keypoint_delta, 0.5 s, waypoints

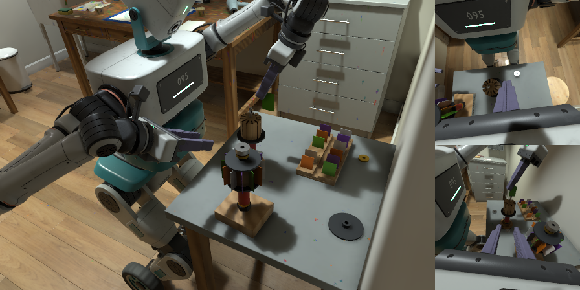R -71 467 620, 60 54 59, 70 0 -71, 36. L 88 447 792, -36 91 20, 48 0 88, 0. Base. Camera 652, -4 61 79, 100 7 0

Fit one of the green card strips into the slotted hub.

R500500500 L424471481497499498498499498 B500500500
